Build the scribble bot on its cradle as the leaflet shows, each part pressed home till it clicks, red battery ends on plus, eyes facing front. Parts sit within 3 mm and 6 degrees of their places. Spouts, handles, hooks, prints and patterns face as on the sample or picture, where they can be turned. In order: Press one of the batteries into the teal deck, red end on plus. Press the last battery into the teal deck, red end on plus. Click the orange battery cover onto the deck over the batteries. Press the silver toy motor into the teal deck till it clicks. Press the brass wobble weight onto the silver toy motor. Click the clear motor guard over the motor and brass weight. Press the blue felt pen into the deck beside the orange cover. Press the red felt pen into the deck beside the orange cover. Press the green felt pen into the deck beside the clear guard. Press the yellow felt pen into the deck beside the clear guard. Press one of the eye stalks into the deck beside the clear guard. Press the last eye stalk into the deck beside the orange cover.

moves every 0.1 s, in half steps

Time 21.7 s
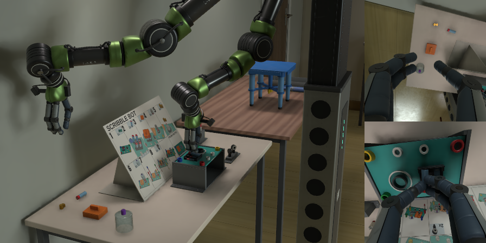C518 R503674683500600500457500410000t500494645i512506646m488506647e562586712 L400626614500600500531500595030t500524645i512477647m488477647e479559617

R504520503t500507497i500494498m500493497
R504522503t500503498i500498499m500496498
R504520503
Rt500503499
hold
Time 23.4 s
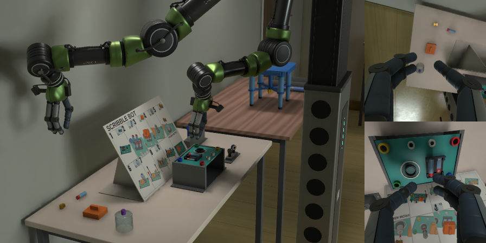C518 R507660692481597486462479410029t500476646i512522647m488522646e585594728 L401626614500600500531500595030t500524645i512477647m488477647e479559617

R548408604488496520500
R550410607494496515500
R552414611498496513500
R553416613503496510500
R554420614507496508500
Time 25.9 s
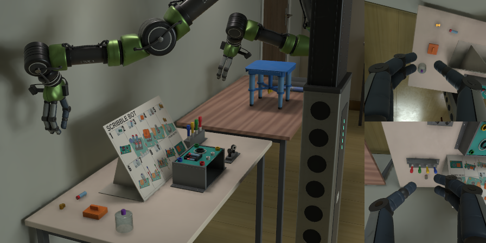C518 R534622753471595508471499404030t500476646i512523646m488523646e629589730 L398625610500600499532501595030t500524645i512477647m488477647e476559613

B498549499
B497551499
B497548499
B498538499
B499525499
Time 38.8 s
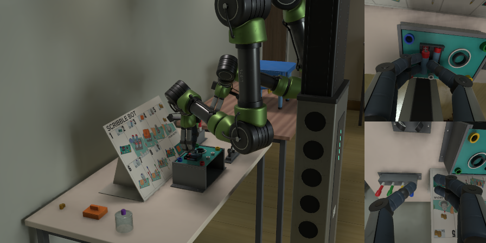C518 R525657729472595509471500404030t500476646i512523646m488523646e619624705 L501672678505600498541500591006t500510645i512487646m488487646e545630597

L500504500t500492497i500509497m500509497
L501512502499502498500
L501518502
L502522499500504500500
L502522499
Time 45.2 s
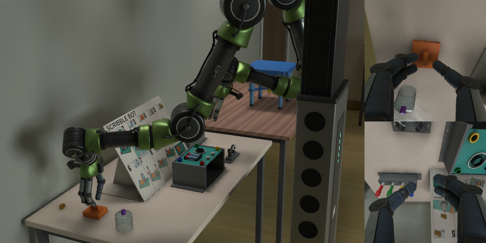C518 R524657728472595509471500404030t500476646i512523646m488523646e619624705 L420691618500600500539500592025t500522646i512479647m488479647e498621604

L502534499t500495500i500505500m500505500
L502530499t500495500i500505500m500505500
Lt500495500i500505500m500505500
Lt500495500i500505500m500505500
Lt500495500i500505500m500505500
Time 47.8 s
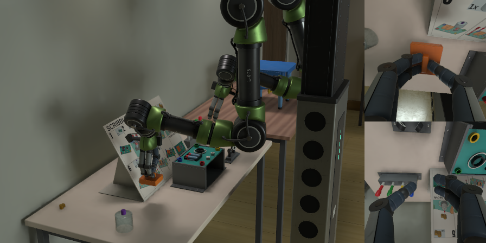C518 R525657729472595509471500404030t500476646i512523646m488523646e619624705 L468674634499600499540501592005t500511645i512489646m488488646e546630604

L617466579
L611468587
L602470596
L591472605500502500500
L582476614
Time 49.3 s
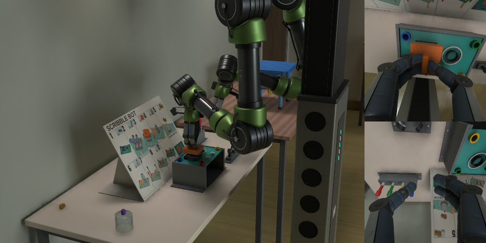C518 R525657729472595509471500404030t500476646i512523646m488523646e619624705 L502667681499600499540502591005t500511645i512489646m488488646e544629597

hold
L500508500498502501500
L499516498
L499524498
L501528497498502501500
L502530499
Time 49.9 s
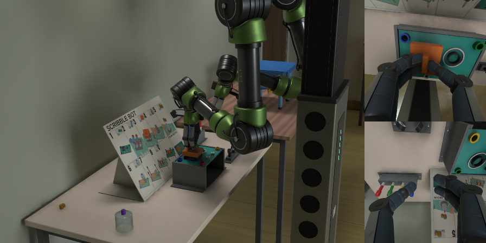C518 R525657729472595509471500404030t500476646i512523646m488523646e619624705 L502670681499600498541503591005t500511645i512489646m488488646e544629597

L502528499
L502526499
L502524499
L502520499
L501522497
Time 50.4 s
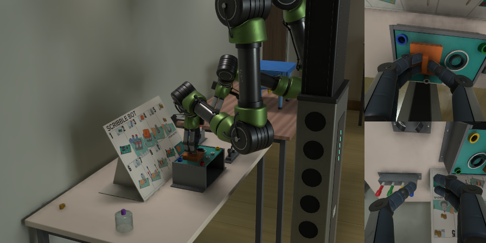C518 R525657728471595509471500404030t500476646i512523646m488523646e619624705 L502674681498600498542503591005t500510644i512488646m488488646e545629596

L501524497
Lt500479489i500518492m500518492
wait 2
R496494505499496498500t500498500i500502500m500502500 L501510497t500489496i500510497m500509497
R490488508498490497500 L501500497t500501500i500501500m500501500
R477484520499480494500t500498500i500502500m500502500 L501498497t500502500i500499500m500499500
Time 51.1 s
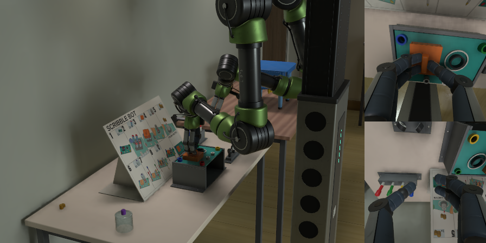C518 R525656729472596508472500404033t500474646i512524647m488524646e619624704 L502674681498600498542503591006t500511644i512488646m488487646e545629596

R461486533499470489500 Lt500503500i500497500m500498500
R444494552498462488500 Lt500503500i500496500m500497500
R428506568499458487500 L502496499t500508500i500493500m500493500
R414518580499458487500 L500488500t500510501
R405528588502458487500 L499478498500498500500t500507501m500496500
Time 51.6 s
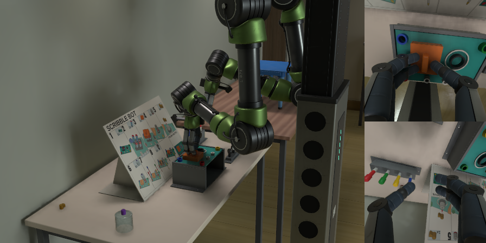C518 R514656738479598501496500400035t500473646i512525647m488525646e604628701 L502674681499600497542503591021t500519644i512481646m488481646e545629596

R402538591502460487500 L496462497500494500500t500505501i500496500m500496500
R402544591503462489500 L493450492500486500500
R404550590503462489500 L483446482500474500500
R406554587503464489500 L469448469500464500500
R408560586503462489500 L454454455502456499500
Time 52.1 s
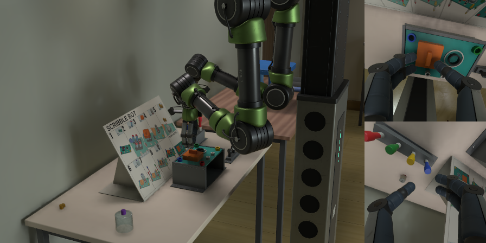C518 R495665756488599497522499402035t500473646i512525647m488525646e582630707 L500665679499600497531503595029t500524645i512477646m488477646e545629596

R411566582506462490500 L443458443502452499500
R415572577506460490500 L430462432501452502500
R422578569508460489500 L421464425501452502500
R437576556506462490500 L413468418501452502500
R453572540507466492500 L410470413501452502500
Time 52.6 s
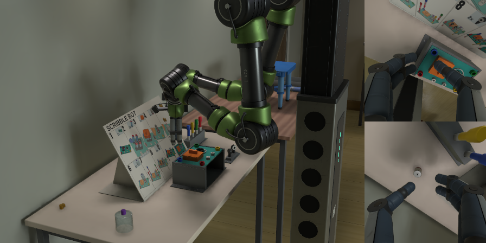C518 R478679771497600498547499412035t500473646i512525647m488525646e565627716 L486658666500600499500501600030t500524645i512477646m488477646e549629597

R473558522506474494500 L406474410500452500500
R487544510505482497500 L406476410500452500500
R495526503 L407482412501452502500
L412488416499452503500
L420494423499452503500
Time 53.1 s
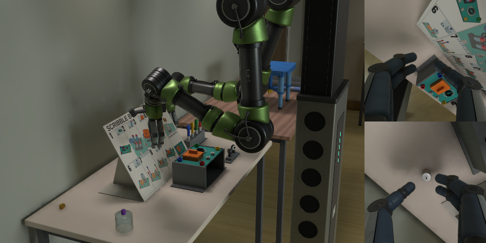C518 R475687775500600500557500418035t500473646i512525647m488525646e561626719 L468654649501600500468500595030t500524645i512477646m488477646e547630602

L427500431499452503500
L437508441501452502500
L450514452501454502500
L467518466500462500500
L481518478498472501500
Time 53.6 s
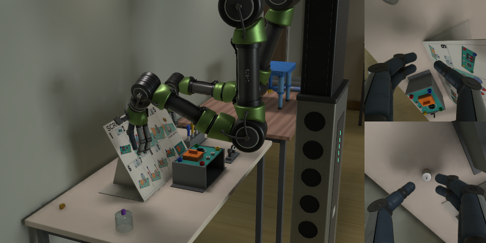C518 R475687775500600500557500418035t500473646i512525647m488525646e561626719 L455655638500600501440500580030t500524645i512477646m488477646e544630604

L492514490498484501500
L498508497
hold
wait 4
R501498497
hold
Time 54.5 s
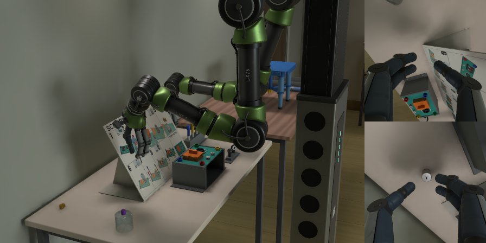C518 R475687774500600500557500418035t500473646i512525647m488525646e561626719 L454657637500600500435500576030t500524645i512477646m488477646e545630604

hold
R502504499
R502512499
R502524499
R502532499499500498500
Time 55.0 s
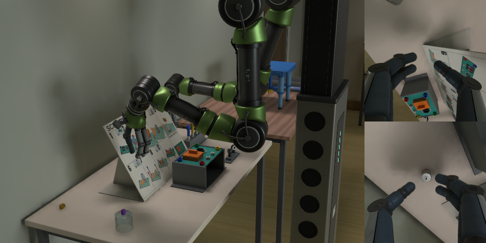C518 R475689774500600500557500418035t500473646i512525647m488525646e561626719 L454657637500600500435500576030t500524645i512477646m488477646e545630604

R502538499
R502538499t500504500i500496500m500496500
R502534499t500505500i500495500m500495500
R502526499t500505500i500495500
R502516499t500505500i500495500m500495500
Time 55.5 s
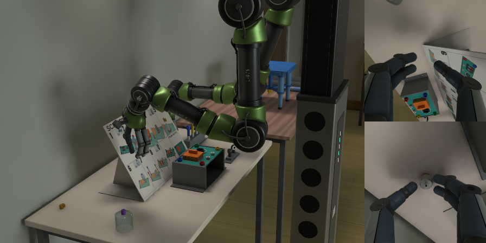C518 R475696774501600500557499418026t500478646i512521647m488521646e559626719 L454657637500600500435500576030t500524645i512477646m488477646e545630604

Rt500505500i500495500m500495500
Rt500505500i500495500m500495500
Rt500505500i500495500m500495500
Rt500505500i500495500m500495500
Rt500500499i500500499m500495500
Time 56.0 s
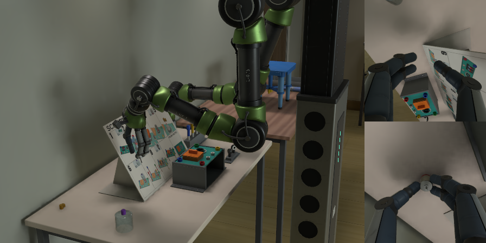C518 R475697774501600500557499418015t500484646i512516647m488515647e559625719 L454657637500600500435500576030t500524645i512477646m488477646e545630604

Rt500504498i500497498m500498499
Rt500512495i500491497m500493497
Rt500516494i500488496m500491496
R502490499
R502476499t500513495m500490496
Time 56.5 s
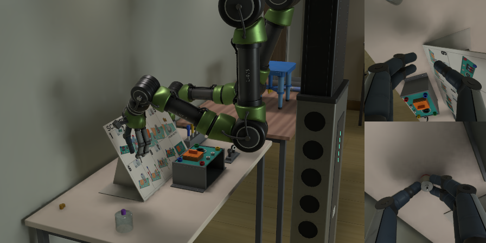C518 R475697774501600500557499418012t500486645i512516646m488514646e559625719 L454657637500600500435500576030t500524645i512477646m488477646e545630604

R504452495i500488496
R507428492
R516404480
R526386465
R539384444m500489496
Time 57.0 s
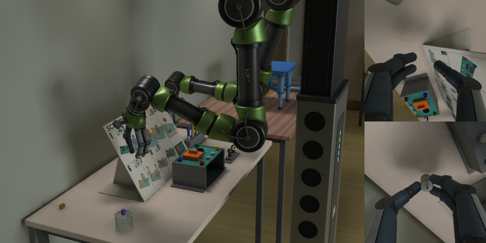C518 R476683772500600500557500418012t500486645i512516647m488514646e563627717 L454657637500600500435500576030t500524645i512477646m488477646e545630604

R550388426t500515494i500486495m500488495
R561402409497500499500t500517492i500485494m500486494
R567416398t500518492i500484494
R571432389
R574444383m500486494
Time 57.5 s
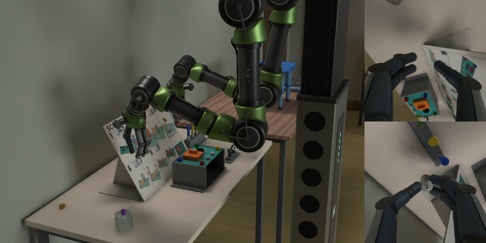C518 R487665755500600500557500418011t500486645i512515646m488514646e575629710 L454657637500600500435500576030t500524645i512477646m488477646e545630604

R573458377
R570468371
R566478367
R562488365
R556498363496500497500
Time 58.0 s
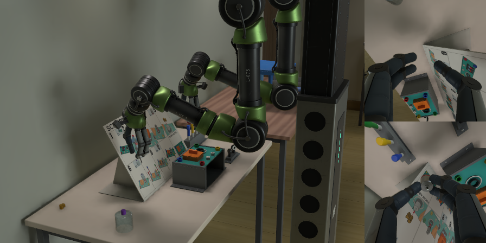C518 R500658730500600500557500418011t500486645i512515646m488514646e591630705 L454657637500600500435500576030t500524645i512477646m488477646e545630604

R550510360
R541522360
R531534363
R522542380
R513548401
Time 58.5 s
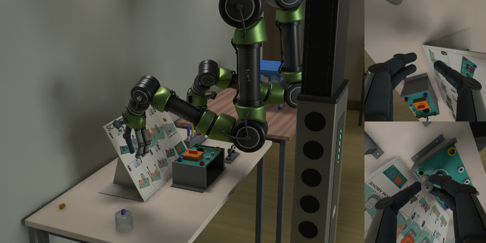C518 R508662704501600499557498418011t500486645i512515646m488514646e598629709 L454657637500600500435500576030t500524645i512477646m488477646e545630604

R508546432
R504538459
R503524477497500499500
Rt500512496i500488496m500490496
R503504496t500511496
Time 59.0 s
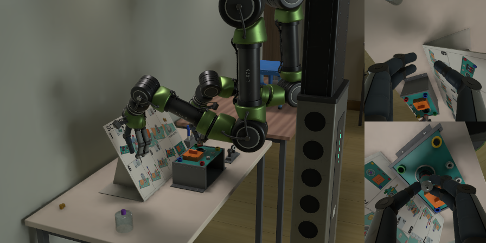C518 R508669695502600498557497418012t500486645i512515647m488514646e598629710 L454657637500600500435500576030t500524645i512477646m488477646e545630604

hold
Rt500512495
hold
R502500499
R500506500502498499500
R500512500
R500518500503498496500
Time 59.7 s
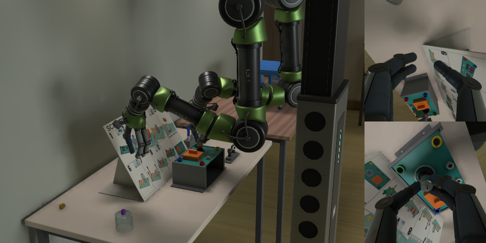C518 R508670695502600498558497418012t500485645i512515647m488514646e597629710 L454657637500600500435500576030t500524645i512477646m488477646e545630604

R501522502
R501524502
R503524501
R502522499
R502520499
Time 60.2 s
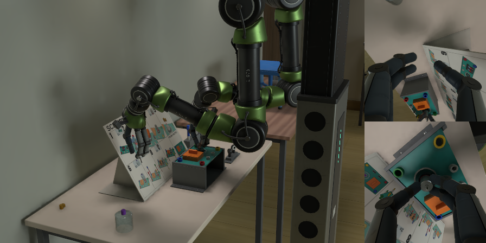C518 R508674695504600499558497419012t500485645i512515647m488514646e597629710 L454657637500600500435500576030t500524645i512477646m488477646e545630604

R502518499
R502518499t500513495i500487495m500489495
Rt500515494i500486495m500488495
Rt500516493i500485494m500487495
Rt500519491
Rt500518492
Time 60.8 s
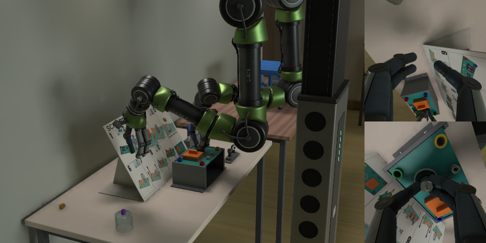C518 R508676695503600499558497419011t500486644i512515646m488513645e597629710 L454657637500600500435500576030t500524645i512477646m488477646e545630604

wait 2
R503506498t500509497i500492498m500493498 L495490496t500498500i500501500m500501500
R503498498t500501500i500499500m500499500 L486486492500498500500t500493498i500505499m500505499
Rt500499500i500501500m500501500 L464492481t500497500i500502500m500502500
R502498499t500498500i500503500m500503500 L440504470t500493498i500506499m500506499
Rt500497500i500504500m500504500 L412526462500498500500t500503501i500499501m500499501
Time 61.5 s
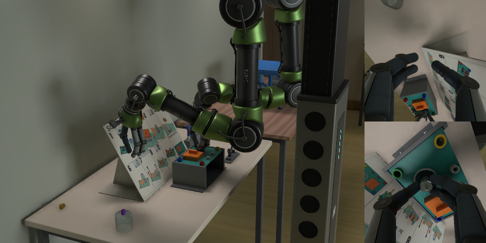C518 R508675695503600499558497419015t500483645i512517646m488515646e597629710 L450656635500600500434500575021t500519645i512480646m488481646e541630605

R502496499t500492500i500508500m500510500 L392542459501496502500
R502488499t500491500i500508500m500509500 L378556465
R503474501t500496500i500503500m500504500 L371560474i500499500
R502454503m500501501 L367562483
R499436514 L366564490500498500500
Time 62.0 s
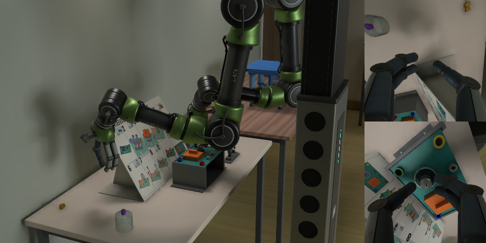C518 R508672695503600499558497419031t500476645i512524646m488523646e597629710 L427666629500600500433500574026t500522645i512479647m488479647e523629607

R490428544501500502500t500500501 L364566494
R482430579 L367568499
R476440612 L368572502499498503500
R472450630501500502500 L375574506
R469460641 L393576505
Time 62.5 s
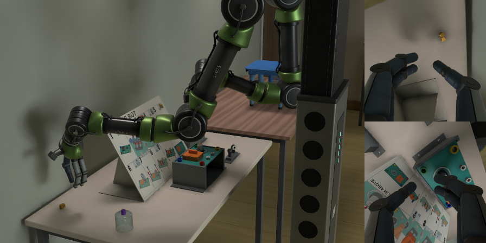C518 R504660710503600498558497419030t500476646i512523646m488523647e595630707 L400680628501600500432500573026t500522645i512479647m488479647e498621609

R467466647 L414572507
R467472647504502503500 L445560503
R468476648 L470546503499498503500
R468480648 L489526501
R467484649 L498512501
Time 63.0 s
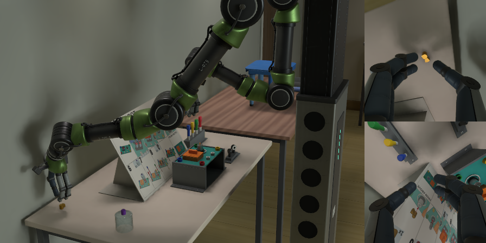C518 R497654738502600499558498418030t500476646i512523646m488523647e585630706 L388692629500600500431500573026t500522645i512479647m488479647e484613610

R467488649502500503500
R467494647
R471504633
R477512614
R483518580
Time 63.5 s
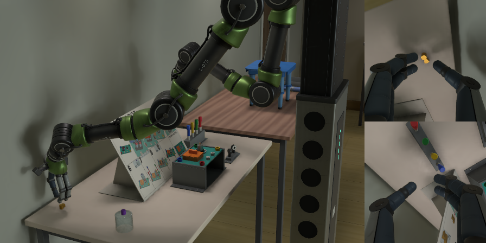C518 R491654765501600499558499418030t500476646i512523646m488523647e572629713 L388692629500600500431500572026t500522645i512479647m488479647e484613610

R492520551
R496516525
hold
hold
R502500499501500502500
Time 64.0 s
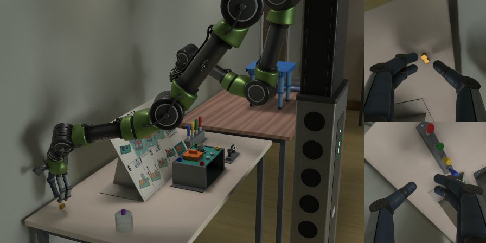C518 R489657772501600500558499418030t500476646i512523646m488523647e569628715 L388692629500600500431500572026t500522645i512479647m488479647e484613610

hold
hold
L503506501502502499500
L501514502502504499500
L501528502502506499500
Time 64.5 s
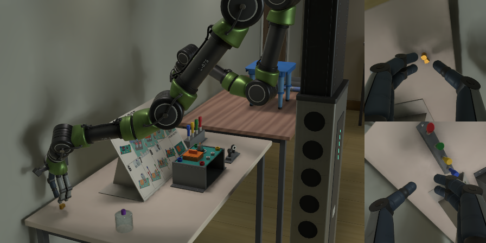C518 R489657772500600500558500418030t500476646i512523646m488523647e570628715 L388693629500600500432500573026t500522645i512479647m488479647e483612610

L501536502500506500500t500496500i500504500m500505500
L501538502t500495500i500505500
L503532501t500495500i500505500m500506500
Lt500495500i500505500m500506500
L502510499t500495500i500505500m500506500
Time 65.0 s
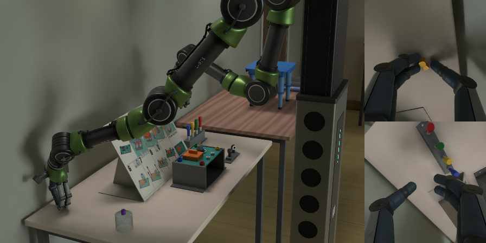C518 R489657772500600500558500418030t500476646i512523646m488523647e570628715 L388700629500600500434500575014t500517645i512485647m488486647e479609610

L502502499t500495500i500505500m500506500
Lt500495500i500505500m500506500
Lt500495500i500505500m500506500
Lt500499500i500506500m500506500
Lt500500499i500506499m500501499
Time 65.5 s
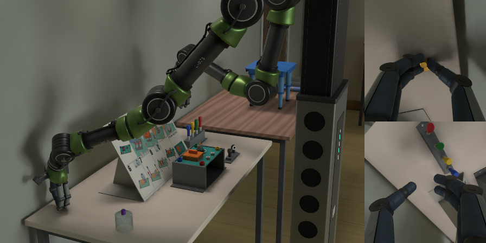C518 R489657772500600500558500418030t500476646i512523646m488523647e570628715 L388700629500600500434500575003t500512646i512491647m488492648e478609610

Lt500495498i500503499m500504498
Lt500490496i500503498m500506497
hold
L503492501t500493498
L503482501t500495498m500505498
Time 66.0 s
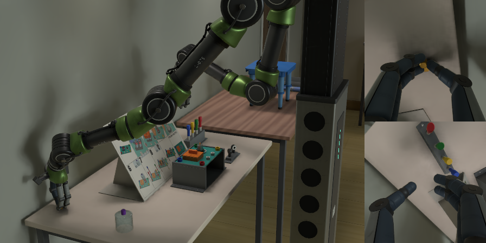C518 R489657772500600500558500418030t500476646i512523646m488523647e570628715 L388701629500600500434500575001t500510645i512492647m488492647e478609610

L507464501t500496499i500503499
L515440498i500502499m500504498
L534418499t500496499
L556400498
L582394500
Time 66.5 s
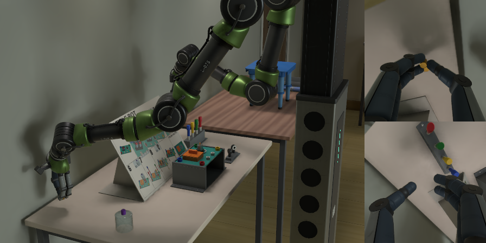C518 R489657772500600500558500418030t500476646i512523646m488523647e570628715 L391689629500600500434500575002t500511646i512491647m488492647e488616609

L602398502m500505498
L617404504t500496498
L625414506
L630420507
L634428510
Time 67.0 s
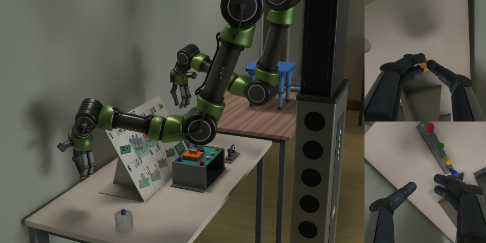C518 R489657772500600500558500418030t500476646i512523646m488523647e570628715 L413671630499600500434499575002t500511645i512491647m488492647e510626608

L637432515
L638436521
L637440529
L637442536
L634446547
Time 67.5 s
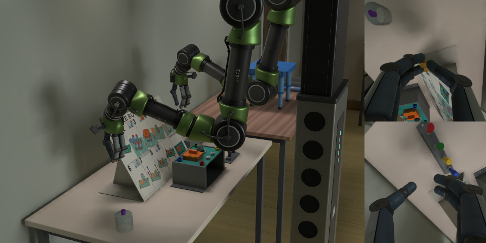C518 R489657772500600500558500418030t500476646i512523646m488523647e570628715 L439659634499600500434499575002t500511645i512491647m488492647e532630607

L627450560
L616458577
L601468595
L582488601
L558510596
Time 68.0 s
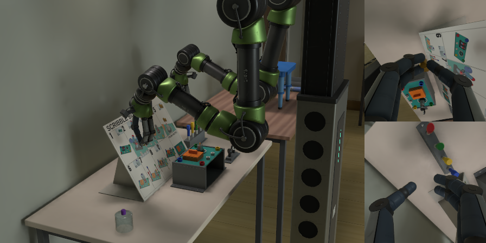C518 R489657772500600500558500418030t500476646i512523646m488523647e570628715 L461651649500600500434500575002t500511645i512491647m488492647e544630603

L535528575
L519534547
L510530522
hold
hold
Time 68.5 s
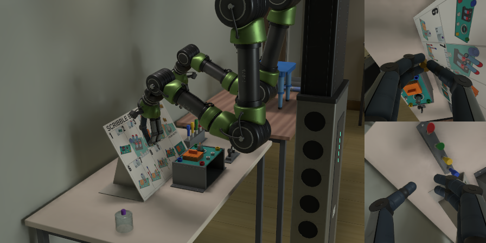C518 R489657772500600500558500418030t500476646i512523646m488523647e570628715 L465656659500600500434500575002t500511645i512491647m488492647e545630601

hold
hold
hold
B495494500
B485484500
